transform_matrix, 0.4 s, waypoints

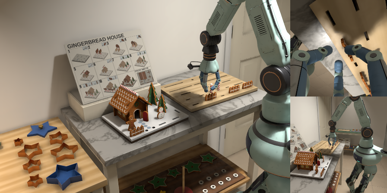R 282 -231 960, 1 1 -100, -20 -98 -1, 28, tips 0 -22 147, 19 11 147, -19 11 146. Camera 101 1226 1628, 30 -85 -44, -95 -31 -5
matrix: 0.980 -0.199 0.011 0.282 -0.199 -0.980 0.011 -0.231 0.009 -0.013 -1.000 0.960; gripper: 0.028; thumb: 0.000 -0.022 0.147; index: 0.019 0.011 0.147; middle: -0.019 0.011 0.146

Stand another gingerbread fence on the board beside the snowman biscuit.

matrix: 0.979 -0.204 0.003 0.270 -0.204 -0.979 -0.001 -0.254 0.004 0.000 -1.000 0.942; thumb: 0.000 -0.023 0.147
